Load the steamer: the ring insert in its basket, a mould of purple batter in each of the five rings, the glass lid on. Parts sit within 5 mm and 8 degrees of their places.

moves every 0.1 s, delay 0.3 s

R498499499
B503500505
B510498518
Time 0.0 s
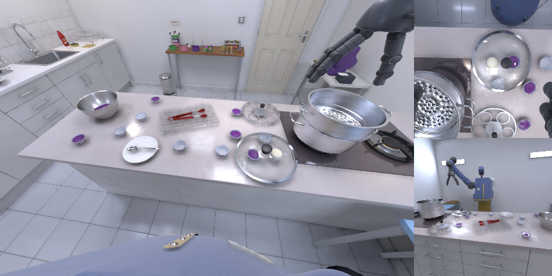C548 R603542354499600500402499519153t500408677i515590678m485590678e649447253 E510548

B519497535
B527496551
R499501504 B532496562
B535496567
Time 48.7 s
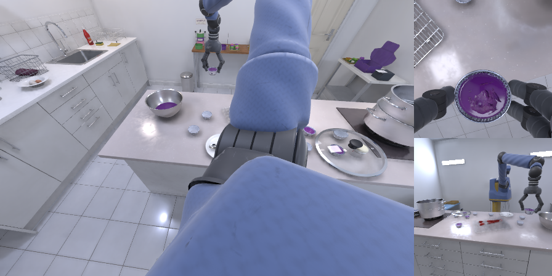C548 R509590504500600501413500549066t500453676i515541678m485542678e547471397 E438548

R501488498e490501503
hold
hold
hold
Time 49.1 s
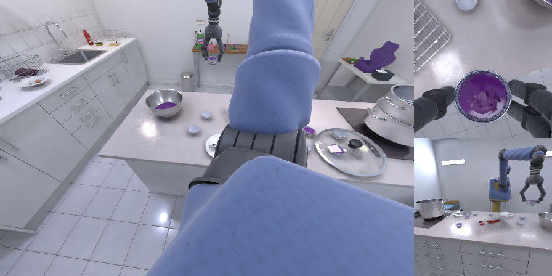C548 R509579504500600500413500548066t500453676i515541678m485542678e544466395 E438548

hold
B499498495
B497494485
B494489472
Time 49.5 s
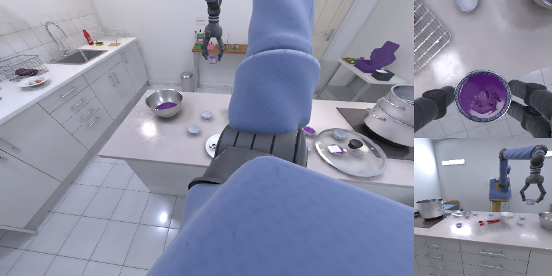C548 R509579504500600500413500548066t500453676i515541678m485542678e544466394 E438548

B490485461
B488481451
B486477442
B484474434
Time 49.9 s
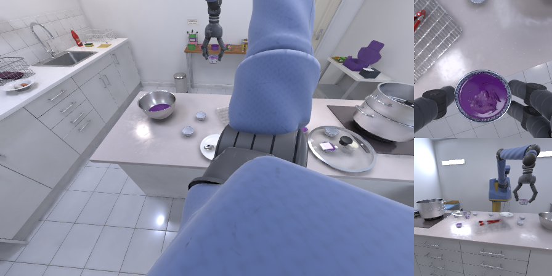C548 R510579505501600500413500548066t500453676i515541678m485542678e546466395 E438548

B481472428
B480470423
B479469419
B479469418
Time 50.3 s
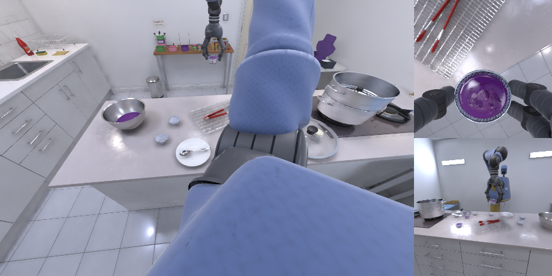C548 R509579504500600500413500549066t500453676i515541678m485542678e538466394 E438548

B480469419
B481470422
B481472427
B482474433
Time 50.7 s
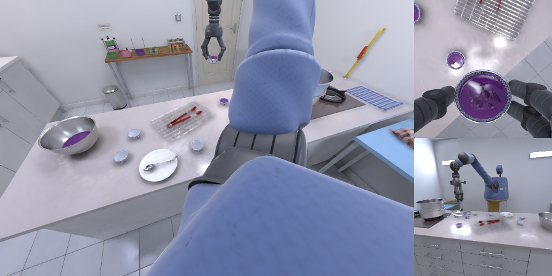C548 R509579504500600500413500549066t500453676i515541678m485542678e544466394 E438548

B485477440
B488481449
B490485459
B493488470
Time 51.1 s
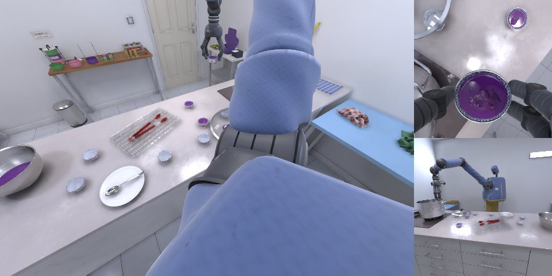C548 R508579504500600500413500548066t500453676i515541678m485542678e543466394 E438548

B496493482
hold
hold
hold
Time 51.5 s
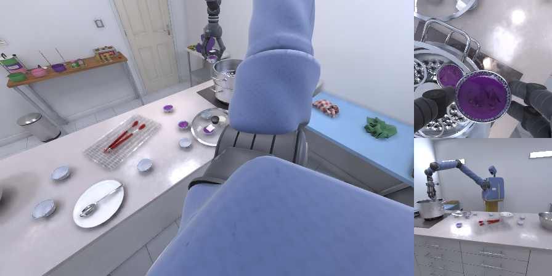C548 R508579504499600500413500548066t500453676i515541678m485542678e543466394 E438548

hold
hold
hold
hold
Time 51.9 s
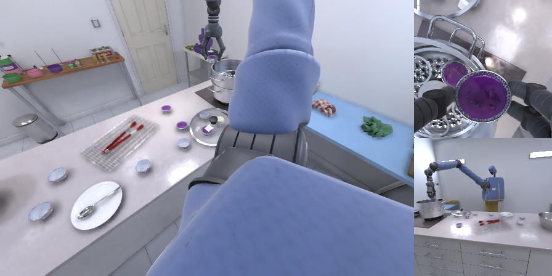C548 R509578504500600500413500548066t500453676i515541678m485542678e544466395 E438548

hold
hold
R507498501
R516498505
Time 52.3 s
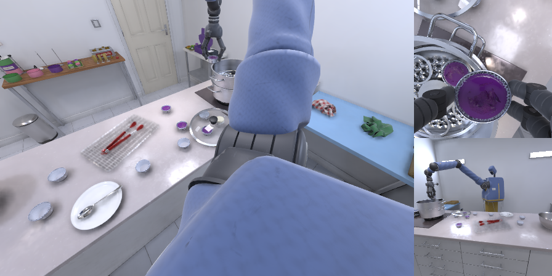C548 R509579504500600500413500548066t500453676i515541678m485542678e544466394 E438548

R527498511500499500500
R535498515
R543498519500499500500
R546498520500498500500
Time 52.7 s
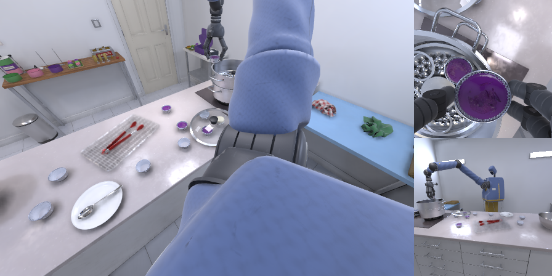C548 R515579507500600500412500548066t500453676i515541678m485542678e545467395 E438548

R547498521
R546498521501498499500
R546498520
R546499520501498499500
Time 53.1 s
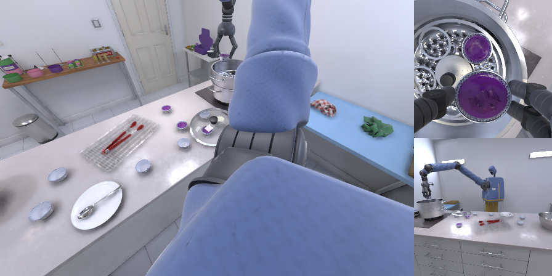C548 R533579516499600499411500546066t500453676i515541678m485542678e545473399 E438548

R542503518
R536509515
R523514509
R511513503
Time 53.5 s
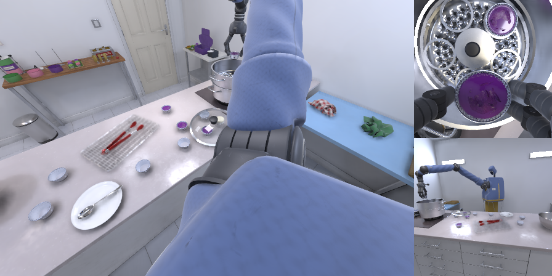C548 R552580526500600500410500544066t500453676i515541678m485542678e544482404 E438548

R503507499
R500500497
hold
hold
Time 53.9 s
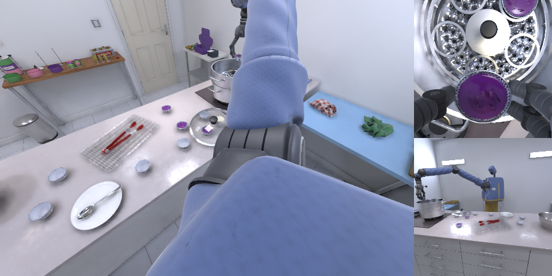C548 R559586529500600500410500544066t500453676i515541678m485542678e545488407 E438548

hold
hold
R501499497
R502499497
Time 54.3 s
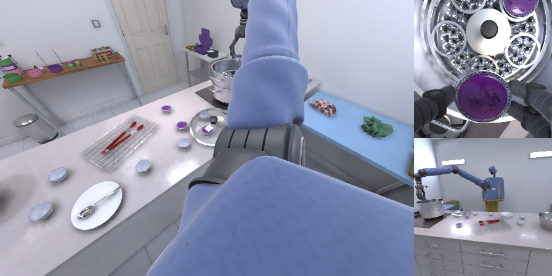C548 R559585529500600500410500544066t500453676i515541678m485542678e545487407 E438548

R502498497
hold
R500498497
hold
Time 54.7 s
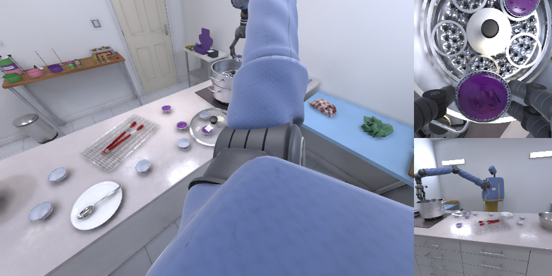C548 R559586529500600500410500544066t500453676i515541678m485542678e546488407 E438548

R500500497
R500507496500499500500
R500516495
R500529495
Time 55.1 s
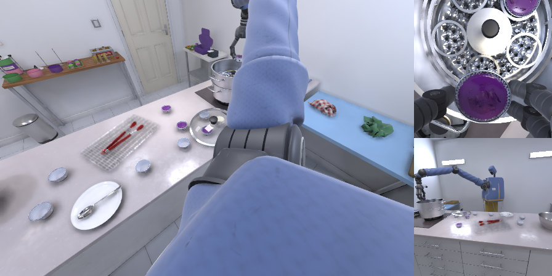C548 R559586528500600500410500544066t500453676i515541678m485542678e546488407 E438548

R500537495
R500540496
R500536497500500501500
R500527498
